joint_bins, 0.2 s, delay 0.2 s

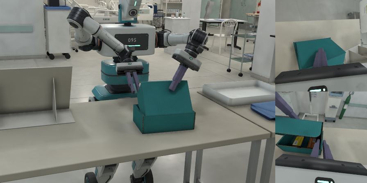R joints 123 21 -127 132 -135 79 130, 505 -110 154, 83 -7 -55, -10 -99 -3, 14. L joints 99 15 -88 50 -64 77 31, 625 19 191, 8 -51 -86, -8 -86 50, 0. Torso joints 297. Base. Camera 1892 -666 607, -89 36 -29, 37 93 3

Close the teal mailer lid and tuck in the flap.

137 140 153 96 191 107 73 0 128 128 128 128 128 128 128 0 128 128 128 128
